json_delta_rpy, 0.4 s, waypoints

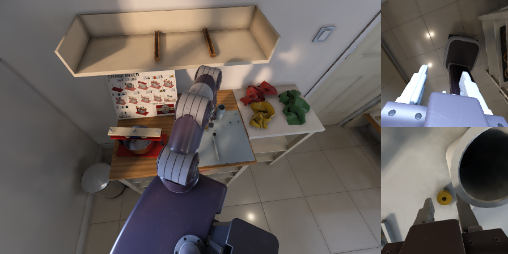R 93 -605 46, 0 1 -100, -75 -66 0, 42. L 260 249 293, 0 0 -100, 0 -100 0, 60. Base. Head -67 58. Camera -33 -65 897, 21 -48 -85, -92 -40 0

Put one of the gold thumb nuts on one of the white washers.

{"right": {"position": {"x": -0.8, "y": 0.0, "z": -22.4}, "rotation": {"roll": -0.2, "pitch": 0.0, "yaw": 0.0}}, "left": {"position": {"x": 0.2, "y": -0.1, "z": 0.0}, "rotation": {"roll": 0.0, "pitch": 0.1, "yaw": 0.0}}, "base": {"forward": 0.2, "left": 0.0, "turn_left": 0.0}, "head": {"pan": 0.1, "tilt": 0.0}}
